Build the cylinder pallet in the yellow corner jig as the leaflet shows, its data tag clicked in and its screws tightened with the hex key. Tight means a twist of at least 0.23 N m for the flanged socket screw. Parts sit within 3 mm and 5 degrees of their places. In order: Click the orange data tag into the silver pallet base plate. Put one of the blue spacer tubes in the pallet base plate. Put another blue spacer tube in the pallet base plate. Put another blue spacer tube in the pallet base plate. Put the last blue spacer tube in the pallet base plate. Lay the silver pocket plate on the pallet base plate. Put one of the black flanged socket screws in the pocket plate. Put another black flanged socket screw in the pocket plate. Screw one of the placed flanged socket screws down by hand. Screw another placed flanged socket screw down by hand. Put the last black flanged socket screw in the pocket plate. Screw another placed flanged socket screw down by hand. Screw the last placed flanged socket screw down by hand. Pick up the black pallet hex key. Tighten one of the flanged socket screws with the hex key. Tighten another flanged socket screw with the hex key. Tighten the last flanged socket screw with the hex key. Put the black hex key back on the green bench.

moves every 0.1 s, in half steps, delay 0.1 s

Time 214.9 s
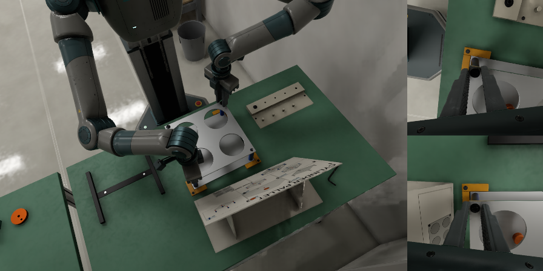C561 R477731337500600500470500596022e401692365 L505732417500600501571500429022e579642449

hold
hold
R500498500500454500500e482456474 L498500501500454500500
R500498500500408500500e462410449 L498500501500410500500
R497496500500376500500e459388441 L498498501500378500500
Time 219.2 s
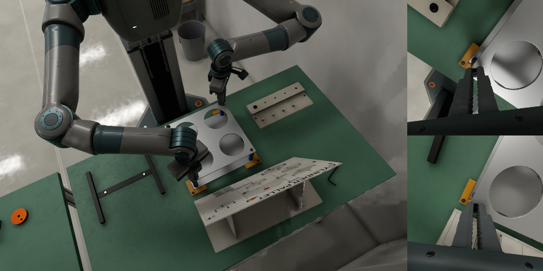C561 R477731337500600500579500562008e393656350 L504731417500600500459500409008e578673458

R498498501500632500500 L498498501500632500500e507468492
R498498501500634500500 L498498501500632500500
R498498501500634500500 L498498501500634500500
R498498501499632498500 L498498501500634500500e505466491
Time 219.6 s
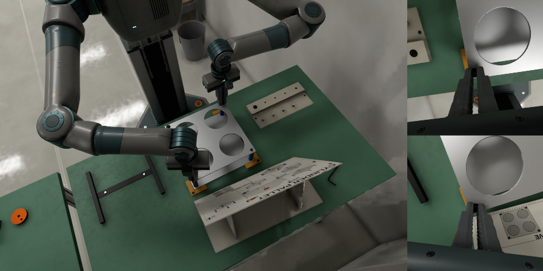C561 R477731337500600500599500486008e393658351 L504732417500600500406500467008e579667456

R498498501499632498500 L498498501500634500500
R498498501499632498500 L498498501500634500500
R498498501500634500500 L498498501500632500500
R498498501500634500500 L498498501500632500500
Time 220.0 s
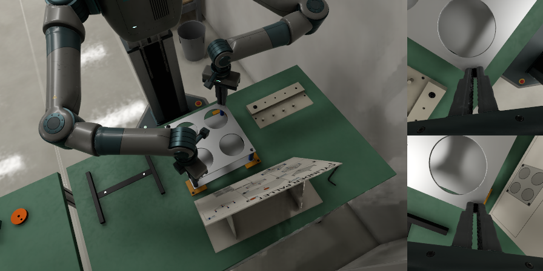C561 R477731337500600500558500419008e393661351 L504732417500600500411500546008e580662455

R498498501500634500500 L498500501500634500500e505470493
R498498501500632500500 L498500501500634500500
R500498500500632500500 L498500501500634500500
R500498500500632500500 L498500501500632500500
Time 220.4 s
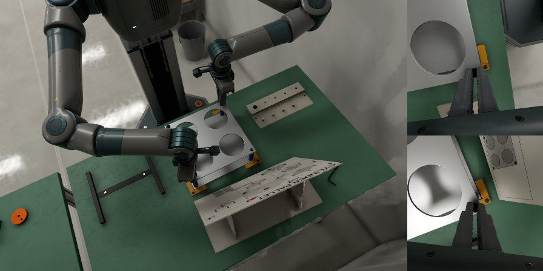C561 R477731337500600500490500400008e393664352 L504732417500600500464500593008e580657454

R500498500498632501500 L498500501500632500500e502472493
R500498500497632500500 L498500501500634500500
R500498500497634500500 L498500501500634500500
R500498500499634498500 L498500501500634500500e498474491
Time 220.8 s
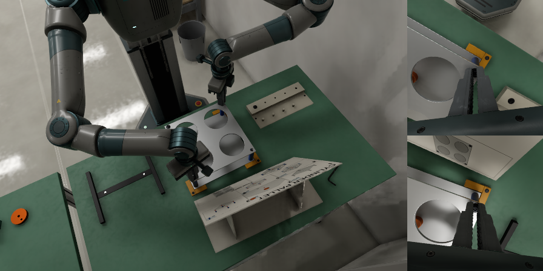C561 R477731337500600500415500447008e393668353 L504732417500600500552500586008e580652453

R500498500500634500500e507532512 L498500501500632500500
R498498501500632500500 L498500501499634498500
R498498501500632500500 L498500501499634498500
R498498501498632501500 L498500501500634500500e498472491
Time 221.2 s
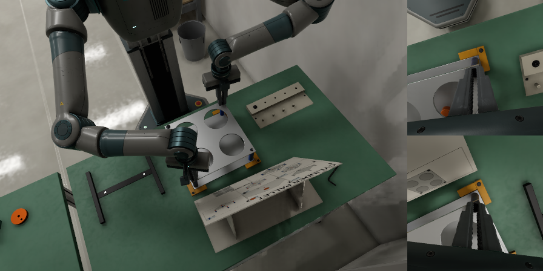C561 R477732337500600500403500525008e394673355 L504732417500600500598500521008e580648451

R498498501498632501500 L498500501500632500500
R498498501500626500500 L498500501500626500500
R498498501500588500500 L498500501500588500500
R498498501500544500514 L498500501500544500514
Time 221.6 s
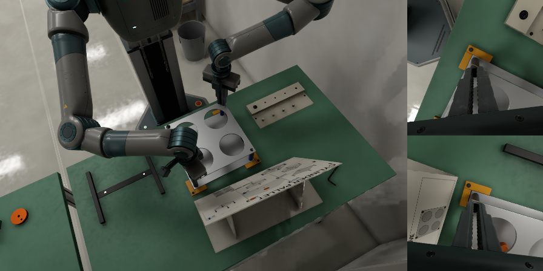C561 R477732337500600500451500587008e395678357 L504732417500600500583500444008e579643450

hold
hold
R498498501500500500500 L498498501
hold
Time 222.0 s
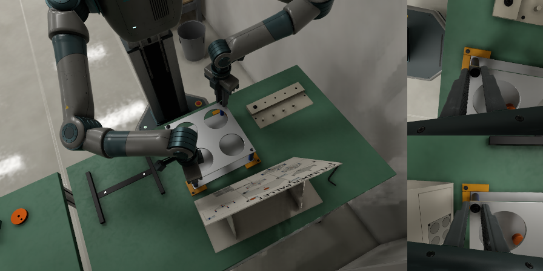C561 R477732337500600500469500595022e396679357 L504732417500600501570501429022e579642449

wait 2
R498498501500454500500 L498498501499456498500
R498498501500410500500 L498498501499410498500e502512503
R498498501500378500500 L498498501500378500500
R498500504500370500500 L498498501500368500500
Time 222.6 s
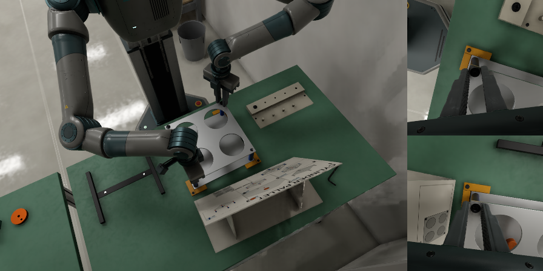C561 R477731337500600500448500585022e395677357 L504732417500600500584500446022e579643449

R500498503500368500500 L498498501500366500500
R500498503500366500500 L498500504500366500500
R498496501502366499500 L498498501498368501500e503524510
R497498502502366499500 L498498501498368501500
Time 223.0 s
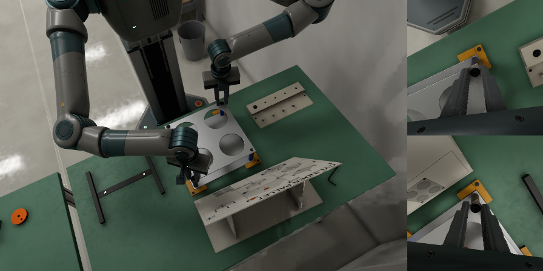C561 R477732337499600500402499522022e394672355 L504732417500600500597500524022e580648451

R498498501502368499500 L498498501500368500500
R498498501500368500500 L497498502500368500500
R498498501500368500500 L498498501500366500500e499524506
R498498501500366500500 L498498501500366500500
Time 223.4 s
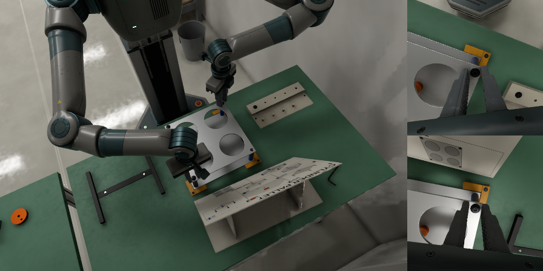C561 R477732337500600500412500452022e394668353 L504732417500600500558500582022e580653453

R498498501502366499500 L498498501500366500500
R498498501502368499500 L498500501500368500500
R498496501500368500500 L498498501499368498500
R500498503500368500500 L500498503500368500500e498524507
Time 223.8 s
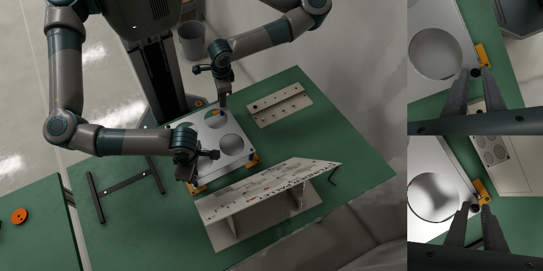C561 R477732337500600500485500401022e393664352 L504732417500600500470500595022e580658454

R498498504500366500500 L500498503500368500500
R498498501502366499500 L500498503500366500500
R498498501500368500500 L498500501499366498500
R498498501500368500500 L498498501499366498500
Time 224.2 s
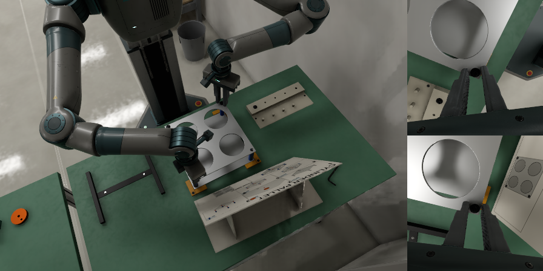C561 R477732337500600500562500421022e393661351 L504732417500600500410500544022e580662455

R498496501500368500500 L498498501499368498500e495530507
R497498502500366500500 L498498501500368500500
R498498501500366500500 L498498501500368500500e495524507
R497498502500368500500 L497500502500368500500
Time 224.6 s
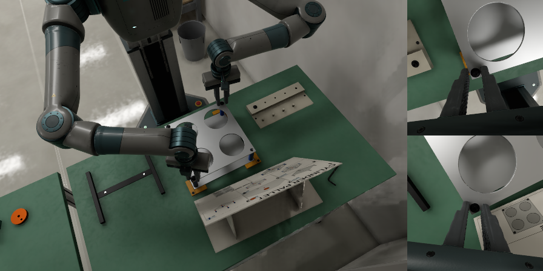C561 R477732337500600500600500491022e393658351 L504731417500600500407500464022e579668457

R498496501500368500500 L497498502500368500500
R498498501500374500500 L497498502500374500500
R498498501500412500500 L498498501499412498500
R500498503500456500500 L498500501499456498500
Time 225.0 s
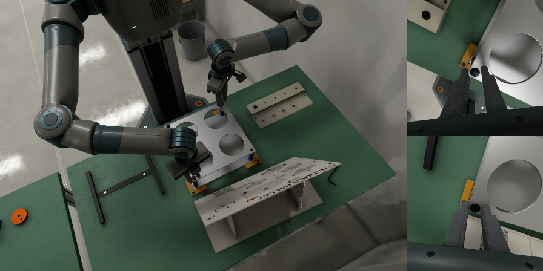C561 R477732337500600500576500565022e393656350 L504731417500600500461500408022e577673458

hold
L498498501500498500500
hold
R498498501500500500478 L498498501500500500478
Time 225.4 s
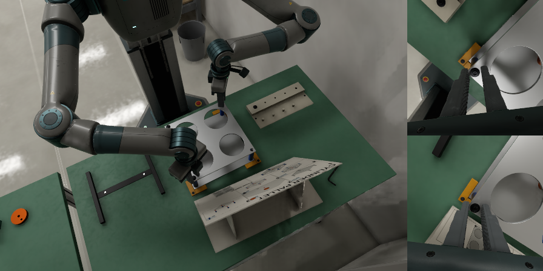C561 R477732337500600500561500579022e393655350 L504732417500600500480500402022e577675458

hold
hold
hold
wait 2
R498498501500546500500 L498498501500546500500e506482495
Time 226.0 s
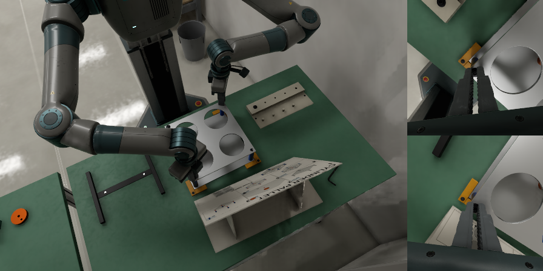C561 R477732337500600500561500579008e393655350 L504731417500600500480500402008e577675458

R498498501500590500500 L498498501500590500500
R498498501500624500500 L498498501500622500500
R498498501500630500500 L498498501500630500500
R498498501500632500500 L498498501500632500500e507468492
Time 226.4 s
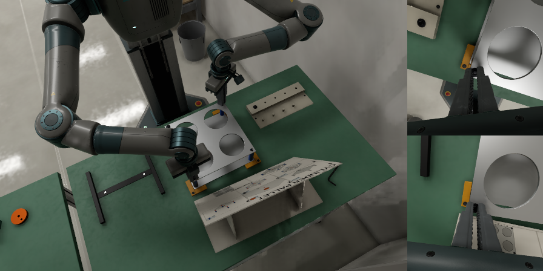C561 R477732337500600500589500546008e393656350 L504731417500600500441500419008e578672457

R498498501500632500500 L498498501500634500500
R500498503499634498500 L498500501500634500500
R500498503499634498500 L498500501500634500500e505470493
R500498503500634500500 L498500501500632500500
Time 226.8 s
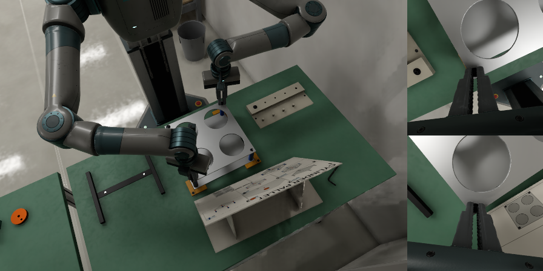C561 R477732337500600500591500458008e393659351 L504732417500600500400500498008e579666456

R500498503500632500500 L498500501500632500500
R500498503500632500500 L498500501500632500500
R500498503499632498500 L498500501500634500500e504470492
R498498501499634498500 L498500501500634500500
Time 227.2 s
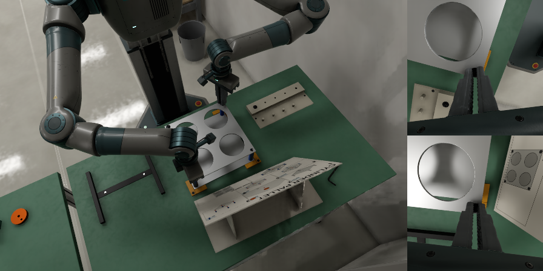C561 R477732337500600500541500409008e393661351 L504732417500600500423500564008e580661455

R500498500499634498500 L498500501500634500500
R500498500500634500500 L498500501500632500500
R500498500500632500500 L498500501500632500500e502470493
R500498500499632498500e505530509 L498500501500632500500
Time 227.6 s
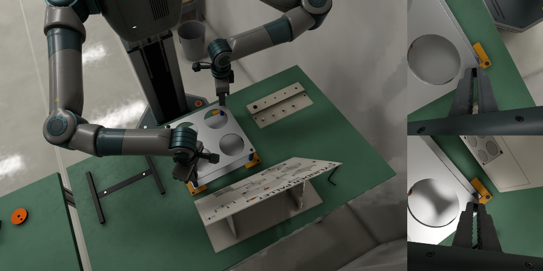C561 R477732337499600500452500412008e393665352 L504732417500600500504500600008e580656453

R500498500499632498500 L498500501500634500500
R500498500499634498500 L498500501500634500500
R500498500499634498500 L498500501500634500500
R500498500498634501500 L498500501500632500500e498472491
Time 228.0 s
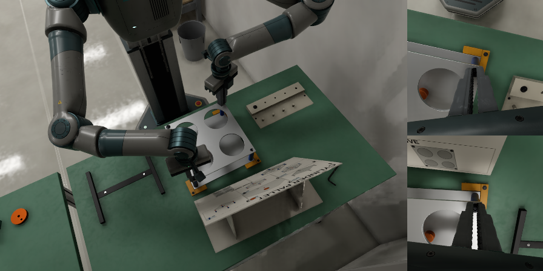C561 R477732337500600500403500475008e393669354 L504732417500600500576500565008e580651452

R498498501498634501500 L498500501500632500500
R498500501500634500500 L498500501499632498500
R498500501499632498500 L498500501499634498500
R498500501500632500500 L498500501499634498500
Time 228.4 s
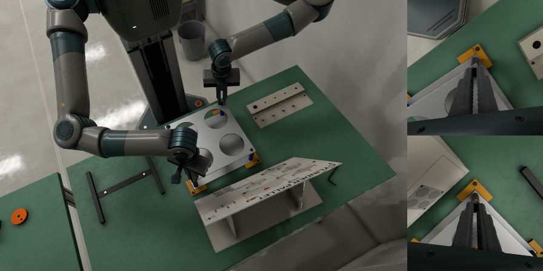C561 R477732337500600500410500545008e394674355 L504732417499600500600501500008e580646451

R498500501500626500500 L498500501500626500500e495474491
R498500501500588500500 L498500501500588500500
R498500501500544500514 L498500501500544500514
hold
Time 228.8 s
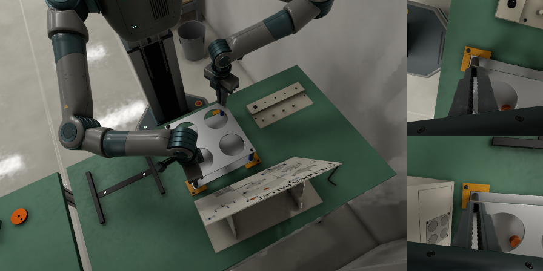C561 R477732337500600500467500594010e395678357 L504732417499600500572501430010e579642450

R498498501
hold
hold
hold
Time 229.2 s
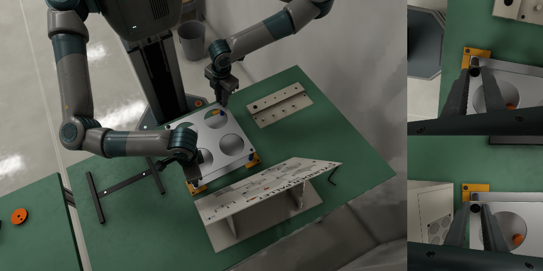C561 R477732337500600500469500595022e395679357 L504732417499600500570501428022e579642449

hold
R498498501500456500500 L498498501499454498500
R498498501500410500500 L498498501500410500500
R498498501500378500500 L500498503500378500500
R500498503500368500500 L500498503500370500500e503522508
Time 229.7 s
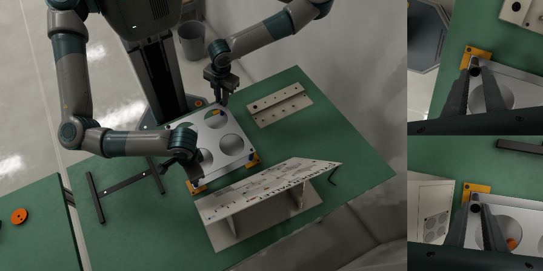C561 R477732337500600500456500590022e395677357 L504732417500600500579500439022e579643450

R500496503500368500500 L498498501500366500500
R498498501500366500500 L498498501500366500500
R498498501500368500500 L498500501500366500500
R498498501502368499500 L498500501500368500500
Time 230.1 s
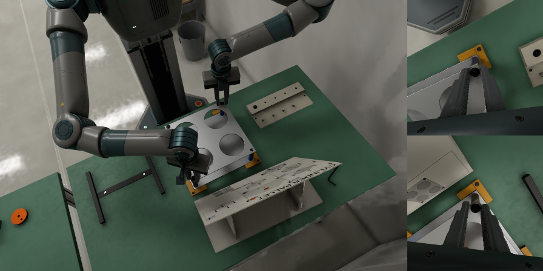C561 R477732337499600500402499522022e394672355 L504732417500600500597500524022e580648451

R498496501502368499500 L498500501500368500500e499526506
R498498501502366499500 L498498501500368500500
R497498502500366500500 L498498501500366500500
R498498501499366498500 L497498502500366500500
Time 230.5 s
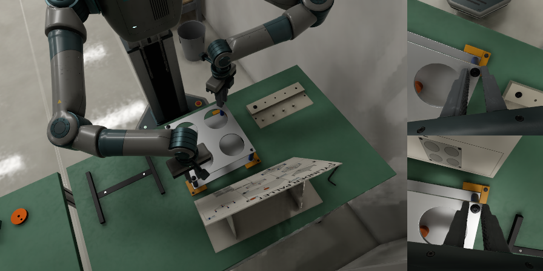C561 R477732337500600500412500453022e393668353 L504732417500600500558500582022e580653452

R498498501500368500500 L498498501499368498500e499526506
R500496503500368500500 L500500503499368498500
R500496503500368500500 L498498501497368500500
R498498501500366500500 L498500504498366501500e496528508
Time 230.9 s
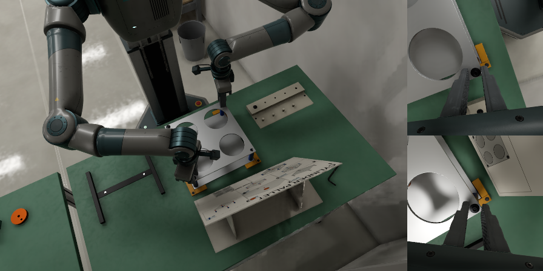C561 R477732337500600499484499401022e393664352 L504732416500600500470500595022e580658454

R498498501500366500500 L498498501498366501500
R498498501500368500500 L498498501500366500500
R497498502501368502500 L498498501500368500500
R498496501501368502500 L498500501500368500500e495528507
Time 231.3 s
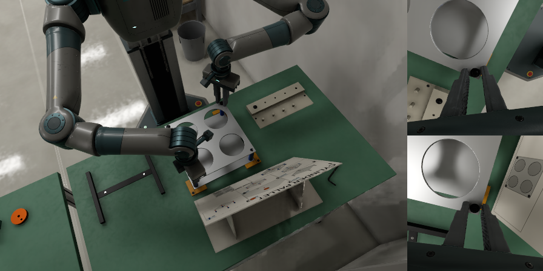C561 R477732337500600499553499415022e393661351 L504732417500600500415500552022e579663455

R498496501500366500500 L498500501500368500500
R498498501500366500500 L500500503500368500500
R497498502500368500500 L498498501500368500500
R498498501500368500500 L498498501499366498500e494528505
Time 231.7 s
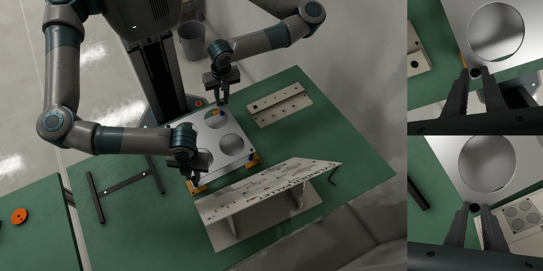C561 R477732337500600499600500491022e393658351 L504732417500600500407500464022e579668457

R498496501500368500500 L498498501500366500500
R498498501501374502500 L498498501500374500500
R498498501501412502500 L498498504500412500500
R500498503500456500500
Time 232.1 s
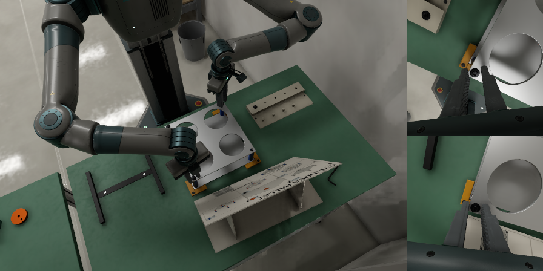C561 R477732337500600500576500565022e393655350 L504732417500600500461500408022e578674458

hold
hold
R497498502500500500500
R498498501500500500478 L498500501500500500478
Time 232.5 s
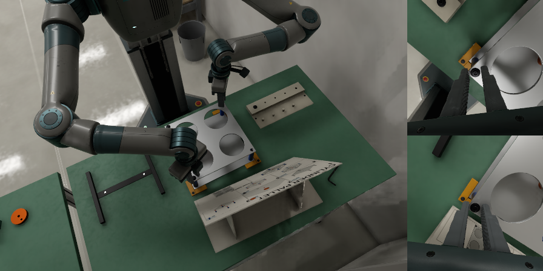C561 R477732337500600500562500579022e393655350 L504732417500600500480500402022e577675459

hold
hold
R498498501
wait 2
R498498501500546500500 L498500501500546500500
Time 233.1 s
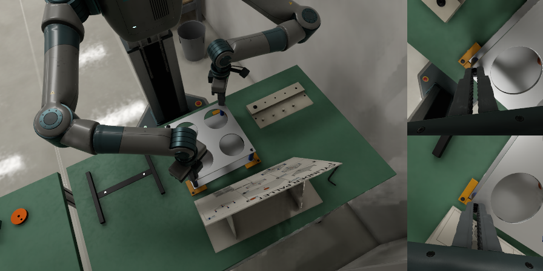C561 R477732337500600500562500579008e393655350 L504732417500600500480500402008e577675459

R498498501500590500500 L498500501502590499500e505474491
R498498501500622500500 L498500501502624499500
R498498501500630500500 L498500501499630498500
R498498501500632500500 L498500501500632500500
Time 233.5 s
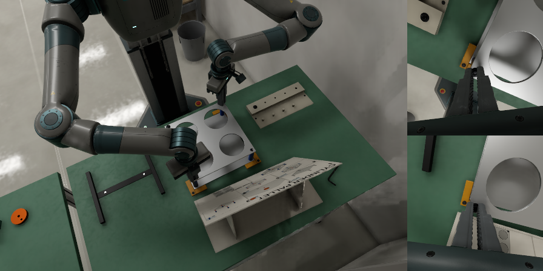C561 R477732337500600500589500546008e393656350 L504732417500600501441501419008e578672457

R500498503500634500500 L498500501500632500500e505470491
R500498503500634500500 L498500501500634500500
R500498503499634498500 L498500501500634500500
R500498503499632498500 L498500501500634500500e505470493
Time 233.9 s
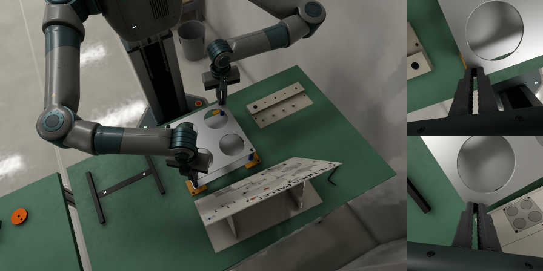C561 R477732337500600500597500477008e393658351 L504732417501600500403501477008e579666456

R498498501499632498500 L498500501500632500500
R498498501500632500500 L498500501500632500500
R498498501500634500500 L498500501500632500500
R498498501500634500500 L498500501500634500500e502472493
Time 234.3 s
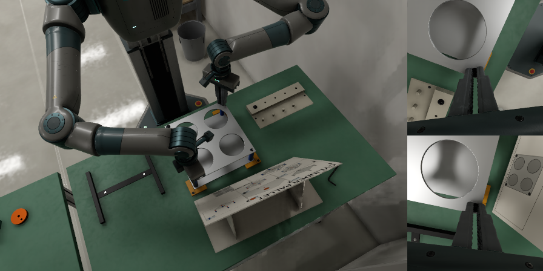C561 R477732337500600500550500413008e393661351 L504732417501600500417501556008e579661455

R500498500499634498500 L498500501500634500500
R500498500499632498500e506528508 L498500501500634500500
R500498500499632498500 L498500501500632500500
R500498500499632498500 L498500501500632500500e501468492
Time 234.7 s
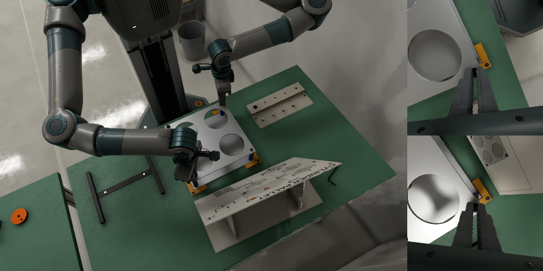C561 R477732337500600500461500408008e393665352 L504732417500600499494501600008e580656454

R500498500499634498500 L498500501502632499500
R500498500500634500500 L498500501502634499500
R500498500500632500500 L498500501500634500500
R498498501500632500500 L498500501500634500500e498472491
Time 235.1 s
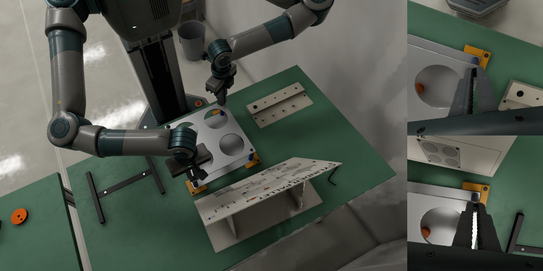C561 R477732337500600500406500465008e393669354 L504732417500600500568500573008e580651452

R498498501498632501500 L498500501500632500500
R498500501498634501500 L498500501499632498500
R498500501498634501500 L498500501499632498500
R498500501500634500500 L498500501499634498500e493474488
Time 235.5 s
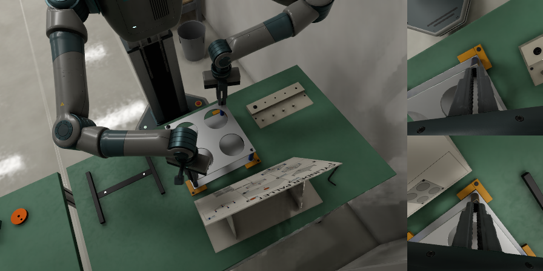C561 R477732337500600500410500544008e394673355 L504732417499600500600501500008e580646451

R498500501500626500500 L498500501500626500500
R498500501500588500500 L498500501500588500500
R498498501500544500514 L498500501500544500514
hold
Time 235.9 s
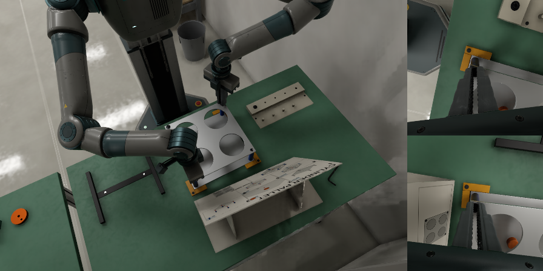C561 R477732337500600500459500591008e395678357 L504732417500600500578500437008e579642449

hold
hold
hold
hold
R498500501500456500500 L498498501500456500500
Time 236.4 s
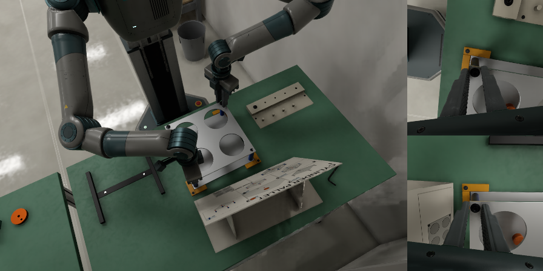C561 R477732337500600500469500595022e395678357 L504732417500600500570500429022e579642449

R498500501500414500500 L498498501500412500500
R498498501500384500500 L500498503500378500500e503522508
R498496501499376498500 L500498503500370500500
R500496503499374498500 L498498501500370500500
